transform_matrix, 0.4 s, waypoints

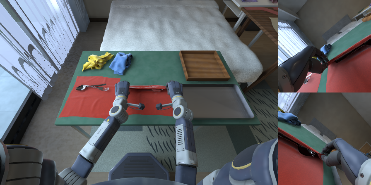R 514 -179 842, 60 1 -80, 80 0 60, 0, tips 16 43 122, 23 54 124, 5 54 123, -10 43 56, -22 42 51. L 514 74 841, 60 0 -80, -80 0 -60, 0, tips 16 -43 123, 24 -54 125, 6 -52 124, -10 -43 56, -22 -42 51. Base. Head 0 57. Camera 70 0 1452, 56 0 -83, 0 -100 0
right matrix: -0.007 0.799 0.602 0.514 1.000 0.000 0.011 -0.179 0.009 0.602 -0.799 0.842; gripper: 0.000; thumb: 0.016 0.043 0.122; index: 0.023 0.054 0.124; middle: 0.005 0.054 0.123; ring: -0.010 0.043 0.056; little: -0.022 0.042 0.051
left matrix: 0.002 -0.802 0.598 0.514 -1.000 -0.002 0.001 0.074 0.000 -0.598 -0.802 0.841; gripper: 0.000; thumb: 0.016 -0.043 0.123; index: 0.024 -0.054 0.125; middle: 0.006 -0.052 0.124; ring: -0.010 -0.043 0.056; little: -0.022 -0.042 0.051
base: 0.000 0.000 0.000
head: -0.001 0.999

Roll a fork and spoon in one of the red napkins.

right matrix: -0.008 0.785 0.619 0.510 1.000 0.003 0.010 -0.180 0.006 0.619 -0.785 0.837; thumb: 0.019 0.064 0.112; index: 0.022 0.043 0.120; middle: 0.005 0.044 0.118; little: -0.022 0.042 0.052
left matrix: 0.001 -0.785 0.619 0.510 -1.000 -0.003 -0.002 0.075 0.003 -0.619 -0.785 0.837; thumb: 0.018 -0.066 0.112; index: 0.021 -0.042 0.120; middle: 0.005 -0.043 0.119
